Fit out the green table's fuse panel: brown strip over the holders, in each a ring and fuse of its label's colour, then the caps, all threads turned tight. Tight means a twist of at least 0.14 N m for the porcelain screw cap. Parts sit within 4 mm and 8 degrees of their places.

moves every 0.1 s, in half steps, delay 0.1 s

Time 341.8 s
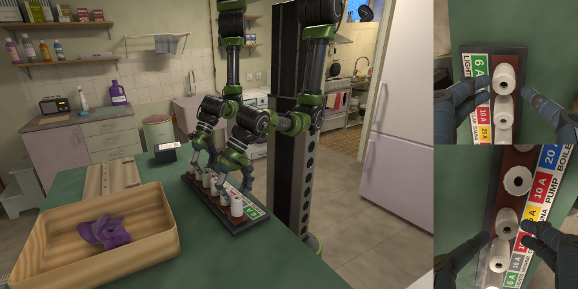C522 R483604441501600500568500573039t500471645i512527646m488527646e518565535 L508604396501600500410501457040t500529645i512472647m488472647e585566462

R500498503e502452507 L502498504e506450505
Re502458504 Le503458503
Re500466503 L500496503e501466501
Re501472501 Le500472500
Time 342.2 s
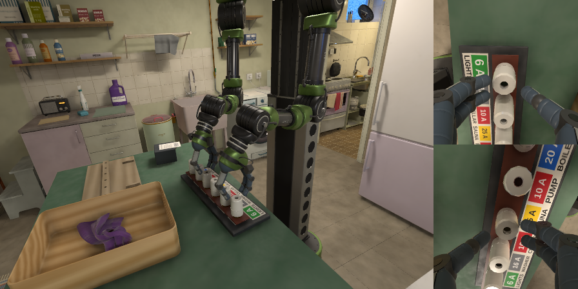C522 R483604441501600500568500573039t500471645i512527646m488527646e518556537 L508604397501600500410501457040t500529645i512472647m488472647e587558463

R501496501
R501496501e500482500 Le500482500
Re500488500
L501496501
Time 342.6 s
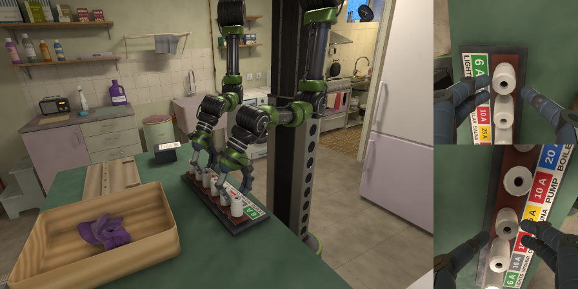C522 R483604441501600500568500573039t500471645i512527646m488527646e518553537 L508604397501600500410501457040t500529645i512472647m488472647e587554463

hold
hold
hold
R501488501 L501486501
R501482501500496500500 L501476501500498500500
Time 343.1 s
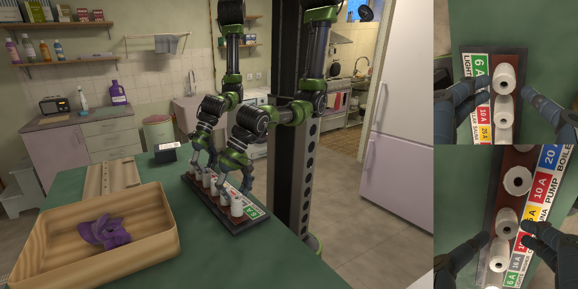C522 R483603441501600500568500573039t500471645i512527646m488527646e518552537 L508603397501600500410500457040t500529645i512472647m488472647e587553463

R501488501500482500500 L501476501500490500500
R501502501500468500500 L501488501501482501500
R501514501500460500500 L503514503
R501520501500458500500 L503536503500490500500
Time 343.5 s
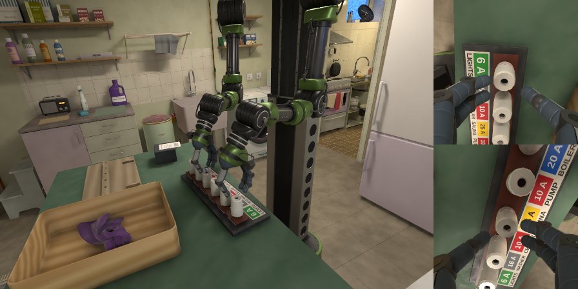C522 R483602441501600500560500580039t500471645i512527646m488527646e518552537 L508601396500600500413500451040t500529645i512472647m488472647e587553463

R500526503500470500500 L503544503
R502532504 L500538503
R503524503 L501522501
hold
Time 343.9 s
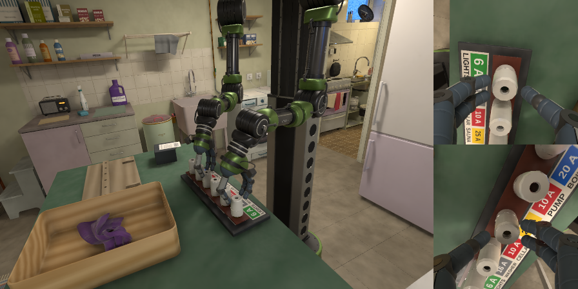C522 R483607441501600500546499589039t500471645i512527646m488527646e518552538 L508607396501600500414501449040t500529645i512472647m488472647e587553463

R501502501
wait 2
R500500503t500504500i500496500m500496500 L500500503500502500500t500495500i500506500m500506500
R500502503500506503500 L499502504500510500500
R502504504501542501500i500496500m500496500 L502502504500544500500
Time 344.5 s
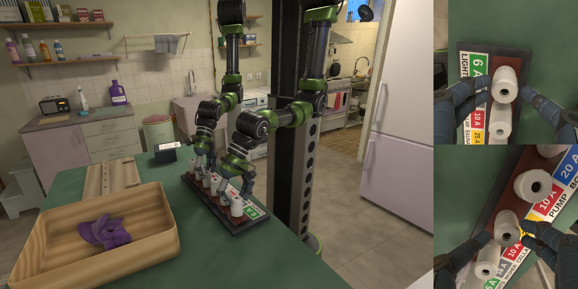C522 R483608441501600500546500589038t500472645i512527646m488527646e518552539 L508608396500600500414501449038t500528645i512473647m488473647e587553463

R502502504501582501500t500504500i500496500m500496500 L502502504500582500500t500499500i500502500m500502500
R502500504500616500500t500501500i500499500m500499500 L503500503501616501500t500493498i500506498m500505498
R500500503500632503500t500507498i500496499m500496499 L501500501501632501500t500487496i500510497m500509497
R501500501500640503500t500513495i500491497m500491497 L500498500500640503500t500484494i500512496m500511496
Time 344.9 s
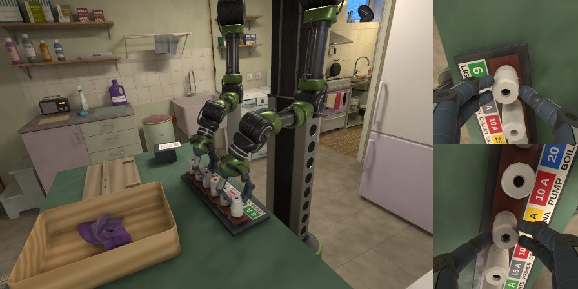C522 R483609441501600501575499566031t500474645i512523646m488523646e518551536 L509609397501600500401501485031t500525645i512477647m488478647e586553461

R500498500500642503500t500516495i500489497m500489497 L499498501500642503500
R500498500500642503500m500488497 L500496503501642501500t500484495i500512497m500511497
R499498501500640503500t500512497i500491498m500490498 L500496503501640501500t500487496i500510497m500510497
R499496501500606503500t500505499i500496499m500496499 L500496503503606500500t500495499i500504499m500504499
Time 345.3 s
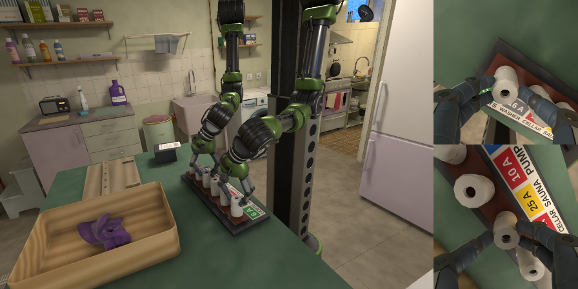C522 R483609441501600501600500491028t500477644i512521646m488522646e517548524 L509609397501600499421501561028t500524644i512478646m488479646e578551452

R499494501500558503500t500499500i500501500m500501500 L499494501503558500500t500501500i500499500m500499500
R499494501500486500500t500497500i500502500m500502500 L499492501501486499500t500502500i500498500m500498500
R500494500499424499500t500497500i500502500m500502500 L500492503499424499500t500503500i500497500m500497500
R501496501500380497500 L500494503499382499500
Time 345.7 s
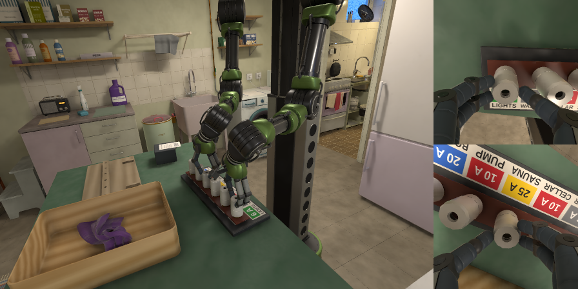C522 R483609441499600501587501451032t500475645i512524646m488524646e516545517 L508609397500600500453500588031t500526645i512477647m488477646e573549447

R502496504500362500500t500500499 L502496504500364500500
R502496504500358500500t500501500 L502498504499358501500i500498500m500498500
R500498503497358500500t500500501i500502500m500501500 L500498503499358501500i500498500m500498500
R499500501497362500500t500500501 L499500501499362501500i500498500m500498500
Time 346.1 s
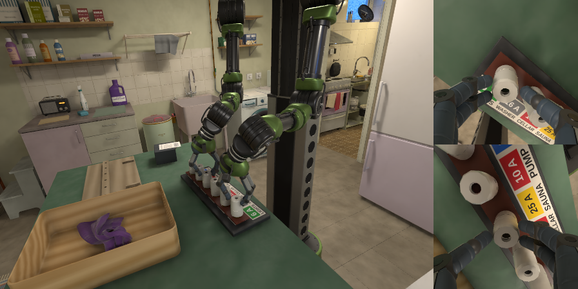C522 R483608441500600502598499522034t500474644i512525646m488525646e518550529 L509608397501600501406501535035t500527645i512475647m488475646e581552456

R499500499497366500500t500498501i500500501m500499500 L497500500499366501500i500501500m500500501
R499500499497396500500i500496500m500495500 L499500501497396503500t500496500i500505500m500504500
R499500499497438500500 L499500501497438503500
R499500501499500501500t500503500i500499500m500499500 L500502503499500501500i500505500m500505500
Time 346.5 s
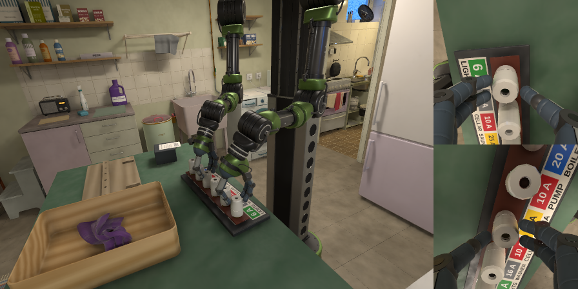C522 R483609441500600501555499583036t500472646i512525647m488524646e518552538 L508609397501600501408501460035t500527645i512475647m488474647e587553463

R500500503499560501500t500509498i500496499m500496499 L503502503500560500500t500501500i500501500m500501500
R502502504500604500500t500514496i500491497m500492497 L503502503500604500500t500495499i500505499m500504499
R501500501499628501500t500514495i500490497m500490497 L501500501500628500500t500488496i500509497m500508497
R500500503500638503500t500511497i500493498m500493498 L499500501501638501500t500485495i500510496m500509497
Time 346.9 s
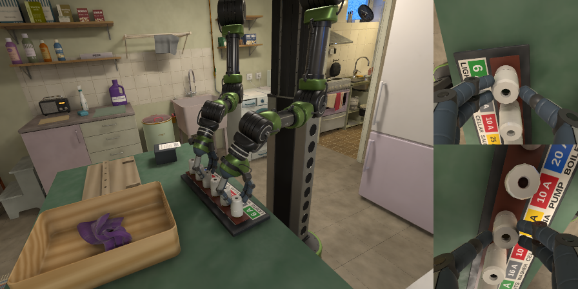C522 R483609441500600501570499572030t500475645i512522646m488522646e518551537 L509609397501600500403501477031t500526645i512477647m488477646e586553462

R500498503500642503500t500512497i500493498m500492498 L500498503501642501500t500484494i500511496m500510497
R500498503500642503500t500513496i500491497m500490497 L500498503501642501500t500485495
R499498501500642503500t500514495 L500498503501642501500t500486496
R499498501500620503500t500508498i500495499m500494499 L500496503501622501500t500492498i500506499m500505499
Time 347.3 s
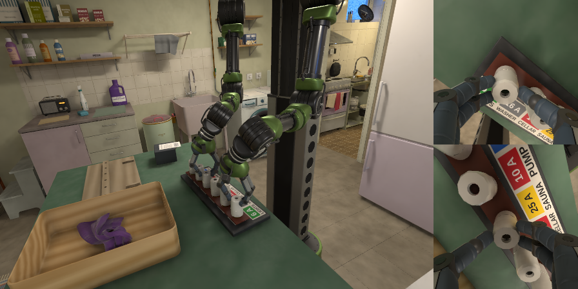C522 R483609441501600500600499499029t500476645i512521646m488522646e517549526 L509609397501600500416501555028t500524644i512478646m488478646e579551453

R499496501501578501500t500501500i500499500m500499500 L500494503501578501500t500499500i500501500m500501500
R499494501501516501500t500498500i500501500m500501500 L500494503503516500500t500501500i500499500m500499500
R499494501500448500500t500497500i500502500m500502500 L499494501501446499500t500503500i500498500m500498500
R500496503499396499500t500497500i500502500m500502500 L500494503499396499500i500498500m500498500
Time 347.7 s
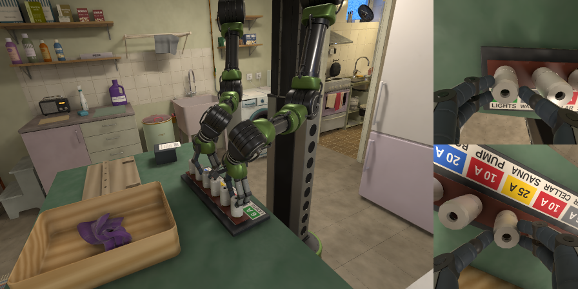C522 R483609441500600501586501449031t500475645i512523646m488523646e515545517 L509609397500600500454500589031t500525645i512477646m488477646e573549447

R502496504500368497500t500498500 L500494503499370499500
R502496504500360500500 L502496504499362501500
R500498503499358501500i500502500m500502500 L500498503499358501500i500498500m500498500
R500500500499360501500m500502500 L500500503499360501500i500497500
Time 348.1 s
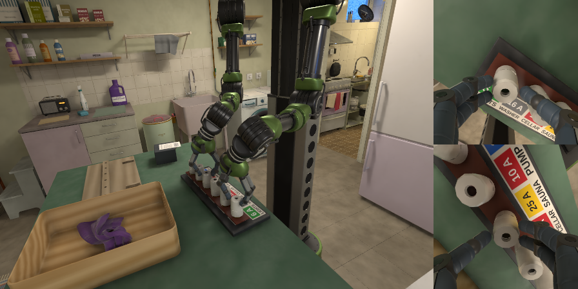C522 R483608441501600501599499513035t500473645i512525646m488525646e517549528 L509608397501600500409501542034t500527645i512476646m488475646e580552455

R497500500497364500500t500499500i500502500m500502500 L499500501499364501500t500501501m500498500
R499500499497380500500t500504501i500496500m500495500 L497500500497382503500t500497501i500505500m500505500
R497500500497420500500m500495500 L497500500497420503500i500505500m500505500
R499500501497472500500 L499502501499472501500t500495500
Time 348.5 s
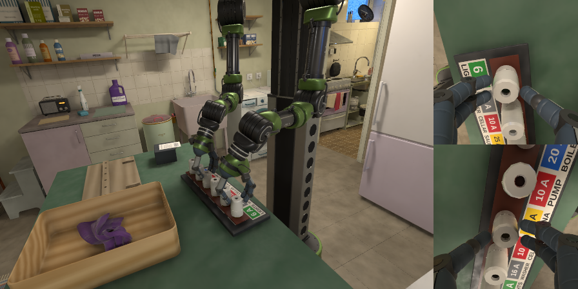C522 R483609441500600502560498580036t500473645i512526646m488526646e518552537 L509609397501600501406501466036t500527645i512474646m488474646e587553462

R500502503499538501500t500501500i500499500m500499500 L500500503500536500500t500499500i500501500m500501500
R502502504500588500500t500507498i500496499m500495499 L503500503500588500500t500493497i500505498m500505498
R503502503500620500500t500513495i500491497m500490497 L503500503500620500500t500487495i500510497m500510497
R501500501499634501500t500516494i500489497m500488496 L500500503501636501500t500484494i500511496m500511496
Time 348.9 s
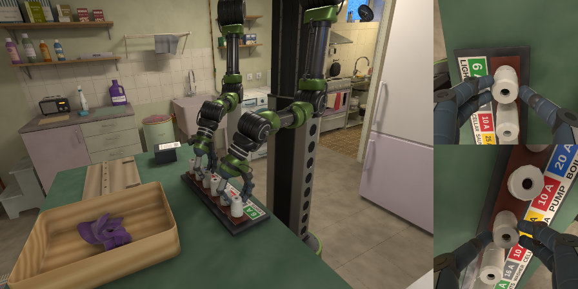C522 R483609441500600501565499576031t500475646i512523646m488523647e518552537 L509609397501600501405501470031t500525645i512477646m488477646e586553462

R500500503500640503500i500491497 L500498503501642501500t500484495i500511497m500511497
R500498503500642503500t500516494i500489497m500488496 L501498501503644503500
R500498503502644504500t500516495 L500498503503642503500
R500498503503636503500t500512497i500492498m500491498 L500498503503634503500t500489497i500508498m500508498
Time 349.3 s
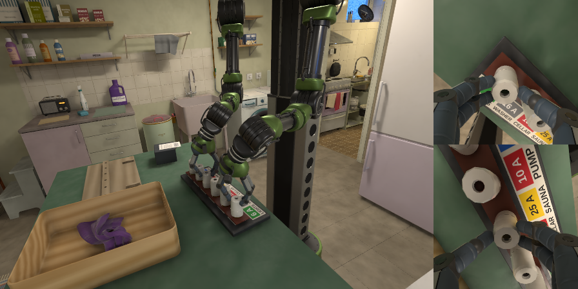C522 R483609441501600500600499508028t500477645i512522646m488522646e517549527 L508609397501600500412501548028t500523644i512478646m488478646e580552454

R499496501503596503500t500504499i500497499m500497499 L500496503501596501500t500496499i500503499m500503499
R499496501501544501500t500499500i500501500m500501500 L500494503503546500500t500501500i500499500m500499500
R499494501500472500500t500498500i500502500m500502500 L500494503501474499500t500502500i500498500m500498500
R501494501499414499500t500497500i500503500m500503500 L500494503500414497500t500502500i500497500m500497500
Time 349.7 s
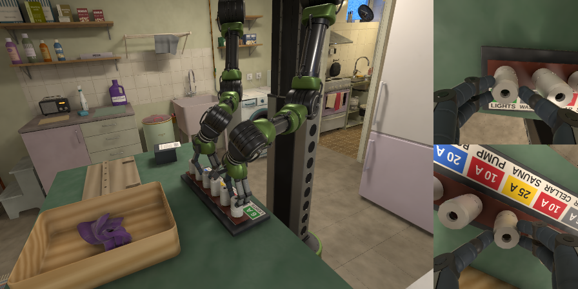C522 R483609441500600501586501449030t500476645i512523646m488523646e515545516 L509609397500600500455500589030t500525645i512478646m488477646e573549447

R500494503499376499500 L500496503499376499500
R502496504500362500500 L502496504500362500500
R500498503499358501500i500501500m500502500 L502496504499360501500
R499498501499358501500i500501500 L500498503499360501500t500501500i500498500m500498500
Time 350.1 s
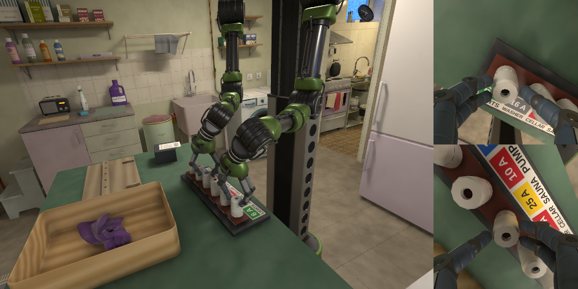C522 R483609441501600501600499505036t500473645i512525646m488526646e517549526 L508609397501600501413501549035t500527645i512475646m488475646e580551453

R499500501497362500500t500499500i500502500 L499500501497364500500
R497500500497370500500i500499500m500498500 L499502501499370501500t500501501i500501501m500501501
R497500500497404500500i500496500m500495500 L497500500497404503500i500504501m500504501
R497500500 L499500501497448503500
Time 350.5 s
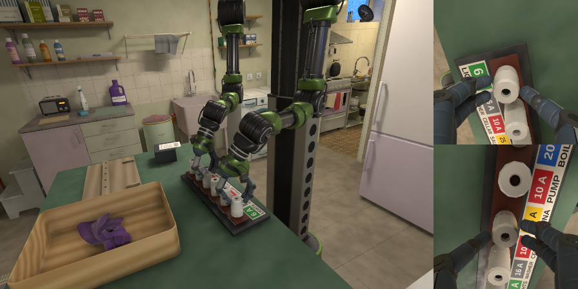C522 R483609441501600502565498576037t500472645i512527646m488527646e518551537 L509609397502600501404502472037t500528645i512474646m488473646e586553462

R500502503499514501500i500496500m500496500 L500500503499514501500t500499500i500501500m500502500
R502502504499570501500t500501500i500501500m500499500 L502502504500570500500t500495499i500503499m500503499
R503502503500610500500t500507499i500497499m500496499 L503500503500610500500t500489497i500507498m500507498
R500500500499630501500t500513497i500492498m500491498 L500500500501630501500t500483494i500512496m500512496
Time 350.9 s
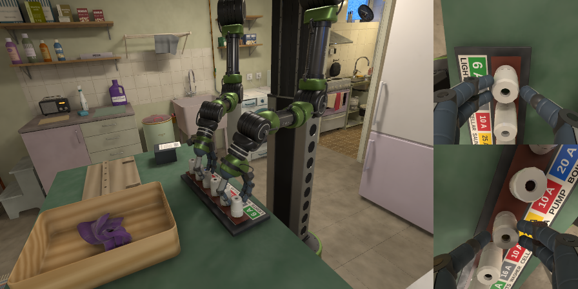C522 R483609441500600501559499580034t500472645i512523646m488523646e518552538 L509609397501600501406501465033t500527646i512476647m488477647e587553463

R499498499500638503500t500516495i500489497m500488496 L500498500501638501500t500484494i500513496
R500498500500642503500 L499498501501642501500t500484495m500511497
R500498500500644503500t500514495i500489497m500487496 L500498503501642501500
R499498501500642503500t500514496 L500498503503642503500
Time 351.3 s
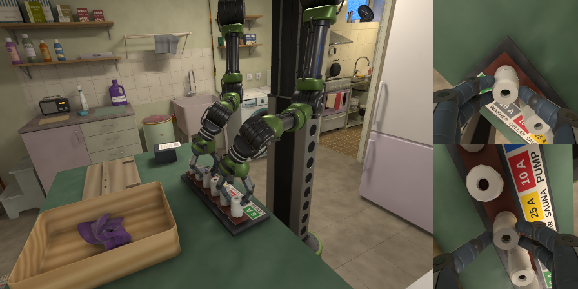C522 R483610441501600501599499516028t500476644i512521645m488522646e518550528 L509610397501600500408501540028t500524644i512478646m488479646e581552455

R499496501500614503500 L500496503503614503500
R497496503500568503500 L499496504504570501500
hold
R497496503500508500500
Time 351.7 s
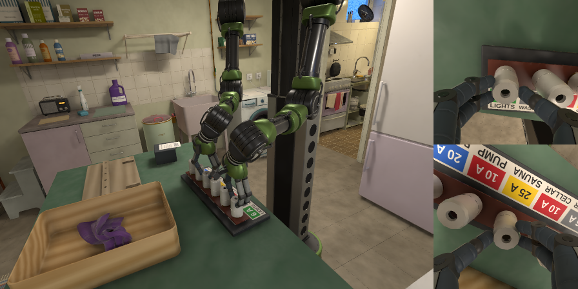C522 R483610441500600500587501450028t500476645i512521646m488522646e515545517 L509610397500600500454500589028t500524645i512478646m488479646e574549447

hold
hold
R499496501t500509497i500492498m500490497 Lt500490497i500509498m500508498
R499494501500492500500t500503499i500498499m500497499 L500494503500494500500t500497499i500503499m500503499
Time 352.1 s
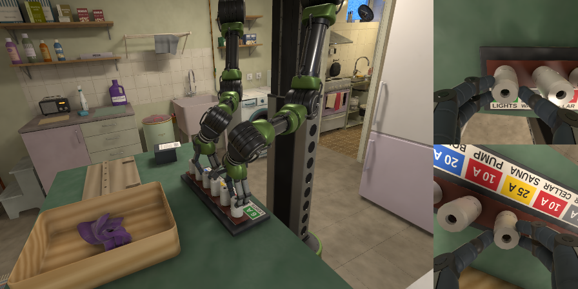C522 R483610441500600501585501447028t500477645i512521646m488522646e515545516 L509609397500600501457499590028t500524645i512478646m488479646e573549446

R499492501500462500500t500499500i500501500m500501500 L500494503499462499500t500501500i500499500m500499500
R499492501499426499500t500498500i500502500m500502500 L500494503499428499500t500502500i500498500m500498500
R500494503499400499500t500496500i500502500m500503500 L500494503499400499500t500503500i500497500m500497500
R502496504499390499500t500497500 L500494503499390501500
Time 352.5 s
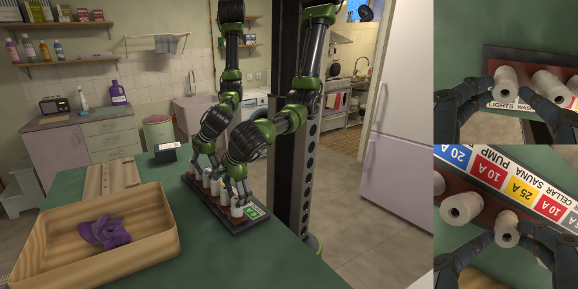C522 R483609441500600501592501462032t500475645i512524646m488524647e516546519 L508609397501600500443500582032t500526645i512476647m488477647e575550448

R502498504500386500500t500499500 L500496503499388501500
R501498501499386501500i500501500m500501500 L500498503499388501500i500498500m500498500
R500498500499386501500t500499500i500502500m500501500 L500500503499388501500m500498500
R499498501497388500500m500501500 L500500503499386501500t500501500m500498500
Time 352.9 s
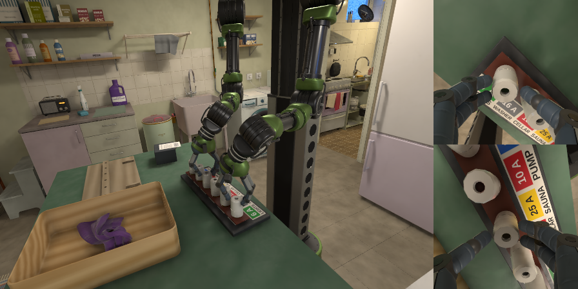C522 R483609441500600501597499526035t500473645i512525646m488526647e518550530 L508609397501600500405501531036t500528645i512474647m488474647e582552456

R499500501499388499500i500502500m500501500 L500500503499386501500i500499500
R499500501499394499500t500503501i500496500m500496500 L499500501499394501500t500497501i500504500m500504500
R499502501497424500500m500495500 L499500501499424501500i500505500m500505500
R499502501499466501500t500504500 L499502501499466501500t500496500m500505500
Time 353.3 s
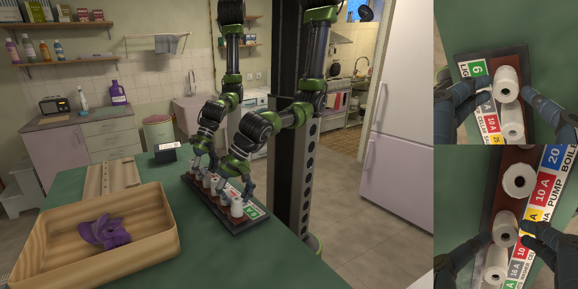C522 R483609441500600501561499579037t500472645i512526646m488527647e518552537 L509609397501600501406501466038t500528645i512473647m488473647e587553463

R500502503499528501500t500501500i500501500m500499500 L500500503500528500500t500499500i500501500m500501500
R502502504500578500500t500505498i500498499m500496499 L503500503500580500500t500495498i500504499m500503499
R503502503500616500500t500508497i500495498m500494498 L503500503500616500500t500491497i500507498m500506498
R500500503500632503500t500507498i500496499m500496499 L500500503501632501500t500490497i500507498m500507498
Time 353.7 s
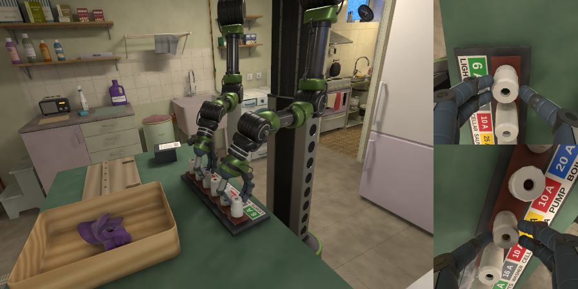C522 R483609441500600501562499578032t500474645i512523646m488523647e518552538 L509609397501600500405501468031t500525646i512476647m488477647e587553463

R500498503500640503500t500508498i500496500m500495499 L500498503501640501500t500490497
R500498503500642503500t500509498i500495499m500494498 L500498503501642501500t500489497i500507498m500507498
R500498503500642503500t500510498i500494499m500493498 L500498503503642503500t500490497
R500498503500640503500t500508498i500495499m500494498 L500498503503638503500t500491498i500506499m500506499
